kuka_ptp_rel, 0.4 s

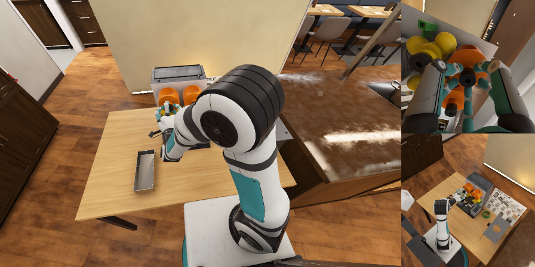R joints -42 18 136 -135 71 -166, 578 244 328, 100 1 0, 1 -52 85, 42, tips 0 -29 146, 28 -9 147, 17 24 146, -17 23 146, -28 -9 146. Torso joints 603. Base. Head -9 52. Camera 16 177 823, 61 -9 -78, -15 -99 0

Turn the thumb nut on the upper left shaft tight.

PTP_REL {A1 -0.03, A2 -0.05, A3 -0.03, A4 0.04, A5 0.02, A6 -1.67}
GRIP(36.9)
SET_thumb({thumb_x 0.0, thumb_y 3.6, thumb_z 0.0})
SET_index({index_x -5.0, index_y 1.1, index_z -0.2})
SET_middle({middle_x -1.5, middle_y -2.7, middle_z -0.2})
SET_ring({ring_x 3.3, ring_y -4.2, ring_z -0.1})
SET_little({little_x 3.7, little_y 1.6, little_z -0.1})
